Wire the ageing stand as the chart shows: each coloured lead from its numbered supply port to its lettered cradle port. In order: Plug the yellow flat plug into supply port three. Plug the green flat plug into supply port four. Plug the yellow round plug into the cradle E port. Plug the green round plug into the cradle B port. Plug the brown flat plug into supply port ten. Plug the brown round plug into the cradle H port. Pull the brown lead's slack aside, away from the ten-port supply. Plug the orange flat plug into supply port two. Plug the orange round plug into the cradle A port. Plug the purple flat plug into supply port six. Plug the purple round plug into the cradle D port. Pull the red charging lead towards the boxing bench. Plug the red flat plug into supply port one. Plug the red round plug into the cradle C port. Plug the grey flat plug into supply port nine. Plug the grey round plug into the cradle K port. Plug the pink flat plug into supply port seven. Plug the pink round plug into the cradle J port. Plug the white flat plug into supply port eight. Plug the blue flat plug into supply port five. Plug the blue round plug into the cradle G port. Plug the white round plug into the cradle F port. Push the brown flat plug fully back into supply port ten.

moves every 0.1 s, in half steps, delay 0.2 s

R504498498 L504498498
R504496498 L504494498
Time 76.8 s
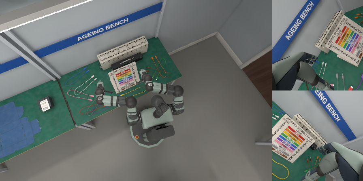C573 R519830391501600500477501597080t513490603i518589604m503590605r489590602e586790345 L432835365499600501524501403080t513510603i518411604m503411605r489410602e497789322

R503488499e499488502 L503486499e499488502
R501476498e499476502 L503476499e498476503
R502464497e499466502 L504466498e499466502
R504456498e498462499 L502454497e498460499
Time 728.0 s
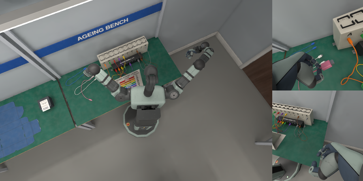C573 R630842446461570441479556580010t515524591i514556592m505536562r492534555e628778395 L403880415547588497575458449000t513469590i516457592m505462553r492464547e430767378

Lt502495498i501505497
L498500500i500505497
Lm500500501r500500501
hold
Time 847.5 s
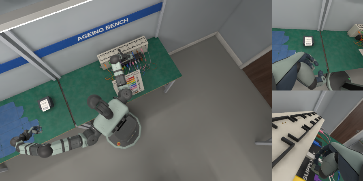C573 R489899478493596526595499530000t513531591i517543592m506537552r491536547e463799413 L314842275579560515554445437009t514476590i514445591m506463563r492466555e359780238

hold
hold
hold
Rt503511494
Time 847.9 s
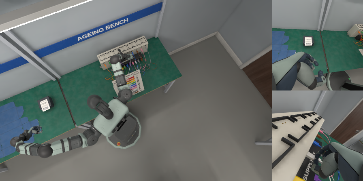C573 R489898478493596526595498530000t513531591i517543592m506537552r491536547e463799413 L314842275579560515554445437009t514476590i514445591m506463563r492466555e359780238

Rt503509495i501492494m500500501r500499501
Rt502502498i500500498m500500505r501499504
Rt502494500i499509499m500498507r501498506
Rt501492500i498512500m500498507
Rt501492500i498512500m499500505r500499504
Rt500496500i499506500m499501503r500499503
Ri499501500
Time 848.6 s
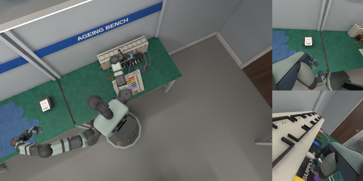C573 R489898478493596526595498530003t515527590i516550591m506536559r492534552e463799413 L314842275579560515554445437009t514476590i514445591m506463563r492466555e359780238

hold
R504484489500496500500
R510460477500492503500
R504438469500478507500
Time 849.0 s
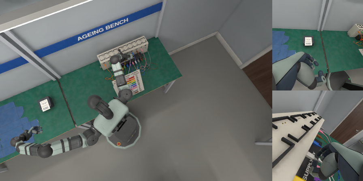C573 R489898478493596526595498530010t514523590i514556591m505536562r492533555e463799413 L314842275579560515554445437009t514476590i514445591m506463563r492466555e359780238

R492424463498462511500
R479422463498452514500
R472430466496446515500
R465440471495442516500
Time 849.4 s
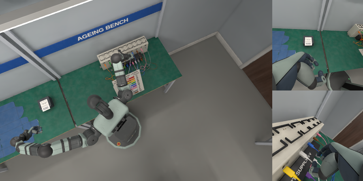C573 R488884471482596523587504550010t514523590i514556592m505536562r492533555e471777406 L314842275579560515554445437009t514476590i514445591m506463563r492466555e359780238

R464448475492440516500
R465454477491440514500
R463456478490442513500
R462458476488442514500e521484484
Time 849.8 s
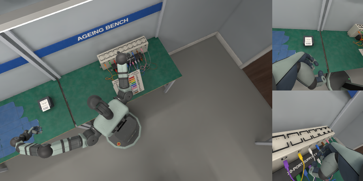C573 R481872465466594509561515578010t514523590i514556592m505536562r492533555e480766400 L314842275579560515554445437009t514476590i514445591m506463563r492466555e359780238

R462460476487442512500e507492492
R460462477486442508500e510498497
R460464480486440508500e515504504
R460466480485440506500
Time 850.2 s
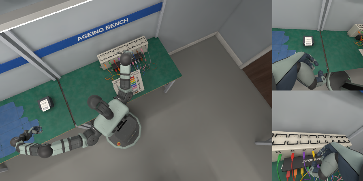C573 R472863459458589483520527594010t514523590i514556592m505536562r492533555e486762395 L314842275579560515554445437009t514476590i514445591m506463563r492466555e359780238

R460466480484442505500
R459468479482444503500
R456468478484442502500
R453468478484442499500
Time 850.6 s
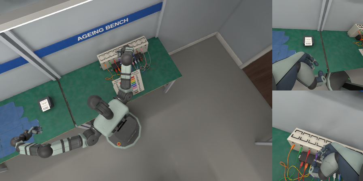C573 R461854453471583453471539587010t514523590i514556592m505536562r492533555e489764398 L314842275579560515554445437009t514476590i514445591m506463563r492466555e359780238

R453468478483442498500
R455468477485446496500
R458470477488450497500
R462474479489458496500
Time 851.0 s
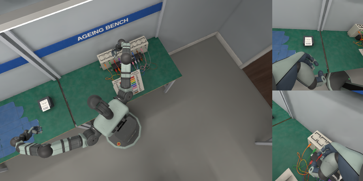C573 R451847447498576435437549560010t514523590i514556592m505536562r492533555e486770403 L314842275579560515554445437009t514476590i514445591m506463563r492466555e359780238

R471482485492470496500
R484488489496484498500
R495494494
R500498497
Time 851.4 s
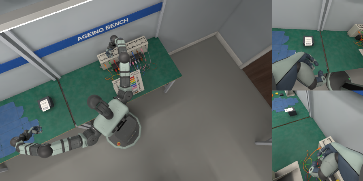C573 R444843444518571432426555538010t514523590i514556592m505536562r492533555e483773405 L314842275579560515554445437009t514476590i514445591m506463563r492466555e359780238

hold
hold
hold
hold
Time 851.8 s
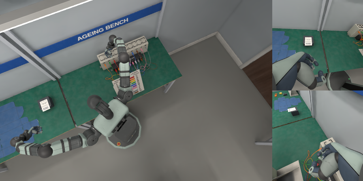C573 R443842443520571432425555536010t514523590i514556592m505536562r492533555e482774406 L314842275579560515554445437009t514476590i514445591m506463563r492466555e359780238

R500500497500498500500
hold
hold
hold
hold
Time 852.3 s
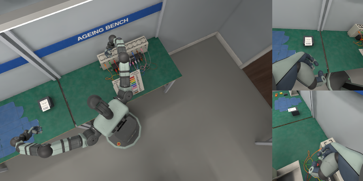C573 R443842443520571432425555536010t514523590i514556592m505536562r492533555e482774406 L314842275579560515554445437009t514476590i514445591m506463563r492466555e359780238

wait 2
B498501497
B494506488
B488512476
B481518464
B475523454
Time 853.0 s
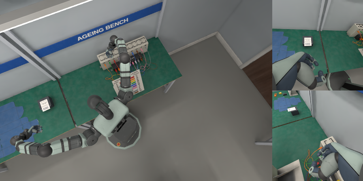C573 R447843442519571432426556537010t514523590i514556592m505536562r492533555e484774404 L313842277579560513552444436009t514476590i514445591m506463563r492466555e359780238

B471528444
B468532436
B465535431
B463537427
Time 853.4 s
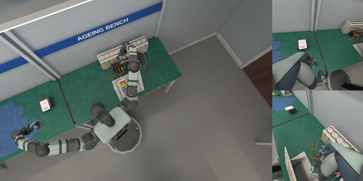C573 R473842427508571430432555548010t514523590i514556592m505536562r492533555e501773386 L316841284580560501542445428009t514476590i514445591m506463563r492466555e354780239

B462538425
B463538426
B464536429
B467533434
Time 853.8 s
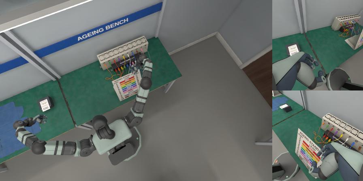C573 R505842399492571430445555562010t514523590i514556592m505536562r492533555e524774353 L320842295578560482525445420009t514476590i514445591m506463563r492466555e347780243

B470529441
B474525450
B479520460
B485514471
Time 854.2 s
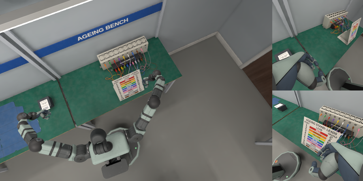C573 R527842369478571433458555572010t514523590i514556592m505536562r492533555e537774319 L325842303573560468509445417009t514476590i514445591m506463563r492466555e342780247

B492508484
hold
hold
hold
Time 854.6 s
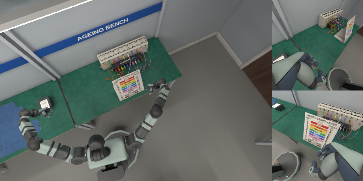C573 R534842356473571435464555575010t514523590i514556592m505536562r492533555e541774303 L327842306571560462502445417009t514476590i514445591m506463563r492466555e339780250

hold
hold
hold
hold
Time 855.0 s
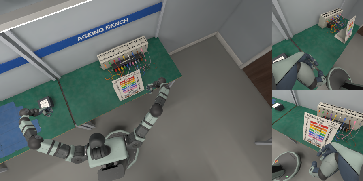C573 R534842357473571435464556575010t514523590i514556592m505536562r492533555e541774303 L328842307571560462502445417009t514476590i514445591m506463563r492466555e340780249

hold
hold
hold
R500518484505514503500t500497500i500503500
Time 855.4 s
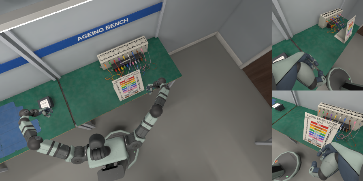C573 R534842357473571435464555575010t514523590i514556592m505536562r492533555e541774303 L327842307571560462502445417009t514476590i514445591m506463563r492466555e339780249

R496538474511530507500t499494500i499506500
R485554478515542508500t499491501i499509500
R476568488519552507500t499492501
R472578495521558505500t499495500
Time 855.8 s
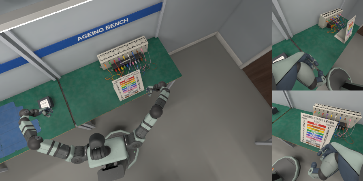C573 R532850354458574447478549584018t514518591i514561592m505537562r492533555e539769300 L328842307571560462502445417009t514476590i514445591m506463563r492466555e339780249

R469582500521560505500i500502500
R466584506522562501500
R465584510523562498500
R462586511524562496500
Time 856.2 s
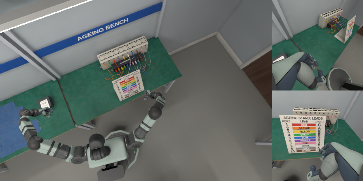C573 R524869355439578483518534592025t513513591i513566592m505537562r492533555e538768300 L327842307571560462502445417009t514476590i514445591m506463563r492466555e339780249

R462590513522562493500
R463592517521560491500
R460592521519558490500
R459586525517550490500
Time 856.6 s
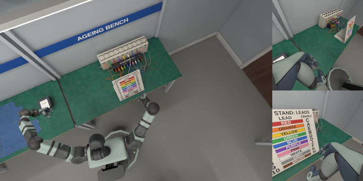C573 R516889360445580524559517579025t513513591i513566592m505537562r492533555e533780312 L328842307571560462503445417009t514476590i514445591m506463563r492466555e339780249

R460578527515542491500e410596562
R462574530512536493500e401606549
R462578536510532492500e413616534
R463578540508526494500e435614519
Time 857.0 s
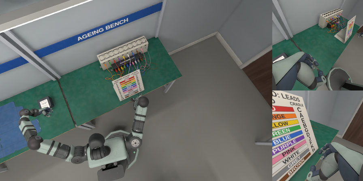C573 R509905365461580545580506559025t513513591i513566592m505537562r492533555e519794323 L327842307571560462502445417009t514476590i514445591m506463563r492466555e340780249

R475562535505518495500
R483542527502512499500
R493520513
hold
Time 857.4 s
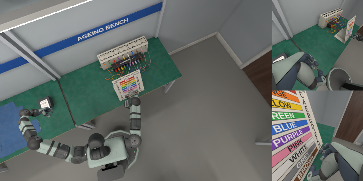C573 R502920373472579554589500546025t513513591i513566592m505537562r492533555e505816328 L327842307571560462502445417009t514476590i514445591m506463563r492466555e340780249

hold
hold
hold
hold
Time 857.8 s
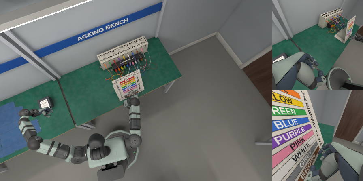C573 R501922374473579555590500544025t513513591i513566592m505537562r492533555e503820328 L327842307571560462502445417009t514476590i514445591m506463563r492466555e339780249

R504500501
R504498501
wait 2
R502500499
hold
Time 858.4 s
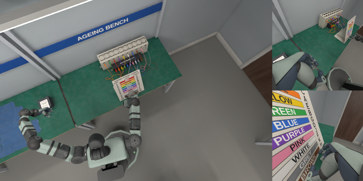C573 R501922375473579555590500544025t513513591i513566592m505537562r492533555e503819328 L327842307571560462502445417009t514476590i514445591m506463563r492466555e339780249

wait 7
R499498504
R496498507
R496498509
R496500507
R496500507
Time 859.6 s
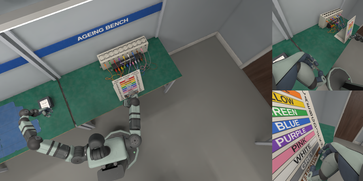C573 R500922376473579555590500544025t513513591i513566592m505537562r492533555e503820328 L327842307571560462502445417009t514476590i514445591m506463563r492466555e339780249

R498498510
R498498510
R496498507
R496500507
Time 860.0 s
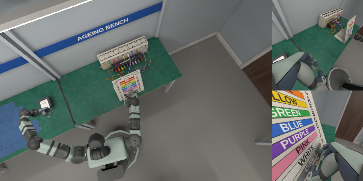C573 R499922378473579555590500544025t513513591i513566592m505537562r492533555e502820328 L327842307571560462502445417009t514476590i514445591m506463563r492466555e339780249

R496500509
R498500510
R498500510
R498500510
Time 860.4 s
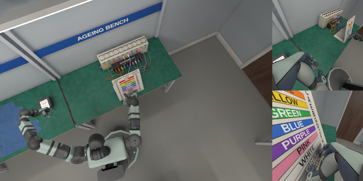C573 R498922380473579555590500544025t513513590i513566591m505537562r492533555e501820328 L327842307571560462502445417009t514476590i514445591m506463563r492466555e339780249

R496500509t501500500
R496500509
R496500509
R496500509
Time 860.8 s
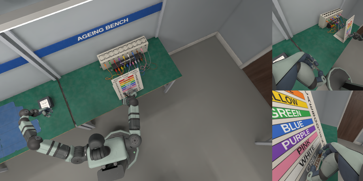C573 R497922383473579555590500544025t513513590i513566591m505537562r492533555e501821327 L327842307571560462502445417009t514476590i514445591m506463563r492466555e339780249

R496500509
R498500510
R498500510
R498498510
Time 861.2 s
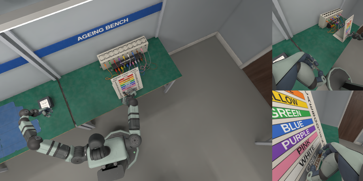C573 R496922385472579555590500544025t513513590i513566591m505537562r492533555e500822327 L327842307571560462502445417009t514476590i514445591m506463563r492466555e339780249

R496498509
R496500509
R498500510
R498500510i499500500
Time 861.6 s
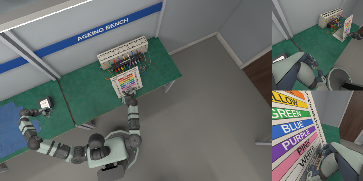C573 R495922387472579555590500544025t513513590i513566591m505537562r492533555e499822327 L327842307571560462502445417009t514476590i514445591m506463563r492466555e339780249

R496500509
R496500509t501499501
R495500511
R495500511i500499500
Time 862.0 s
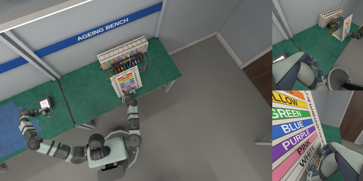C573 R493922389472579555590500544025t513513590i513566591m505537562r492533555e498823327 L327842307571560462502445417009t514476590i514445591m506463563r492466555e339780249

R496500509i500499500
R496500509i500500499
R496500509i500501500
R496500509
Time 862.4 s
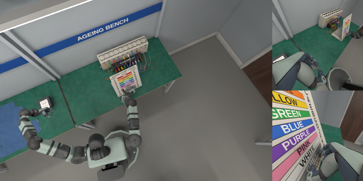C573 R492921391472579555590500545025t513513590i513565591m505537562r492533555e497824327 L327842307571560462502445417009t514476590i514445591m506463563r492466555e339780249

R498500510
R498500508
hold
hold
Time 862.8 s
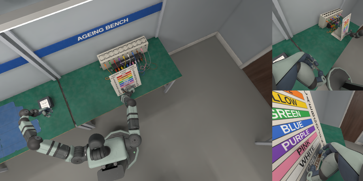C573 R491921394472579555589500545025t513513590i513566591m505537562r492533555e496825327 L327842307571560462502445417009t514476590i514445591m506463563r492466555e339780249

hold
R510484484
R517464467498500500500
R519442455496500501500
R518422453495498503500t499500500
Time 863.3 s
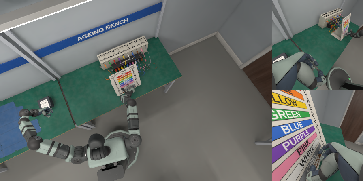C573 R492920393472579555589501545026t514513591i513566591m505537562r492533555e497823327 L327842307571560462502445417009t514476590i514445591m506463563r492466555e339780249

R512406462492498506500
R504396474488498507500
R494392490484498508500t500501499
R484394504483498510500
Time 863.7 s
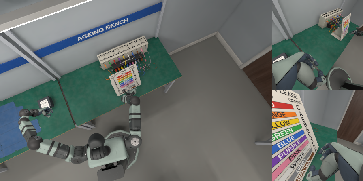C573 R495901383469581550589506545026t513512591i513566591m505537562r492533555e507798326 L327842307571560462502445417009t514476590i514445591m506463563r492466555e339780249

R477396517483498510500
R472400528483498510500
R469406542484498508500
R465412551485498509500
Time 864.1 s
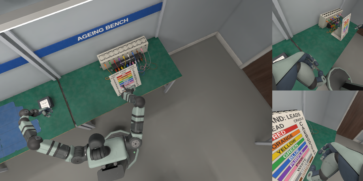C573 R490878385463584540588517545025t513513590i513566591m505537562r492533555e513781319 L327842307571560462502445417009t514476590i514445591m506463563r492466555e339780249

R460424562488498507500
R458436568490500506500
R460452570493500504500
R465468565495500503500
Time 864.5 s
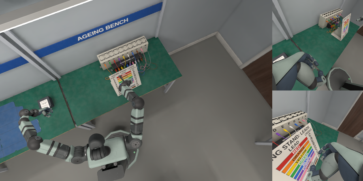C573 R481860398458585530586527543025t513513590i513566591m505537562r492533555e504779318 L327842307571560462502445417009t514476590i514445591m506463563r492466555e339780249

R474482553
R482490539500500502500
R493494519
hold
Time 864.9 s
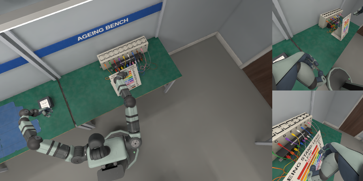C573 R474854410456586527585530542025t513513590i513566591m505537562r492533555e493786321 L327842307571560462502445417009t514476590i514445591m506463563r492466555e340780249

hold
hold
R503500497
hold
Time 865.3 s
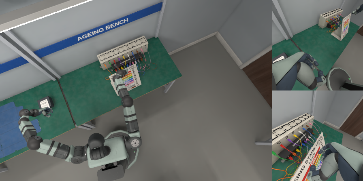C573 R472853413456586527585530543025t513513590i513566591m505537562r492533555e490790322 L327842307571560462502445417009t514476590i514445591m506463563r492466555e340779249

hold
hold
R505500495
hold
hold
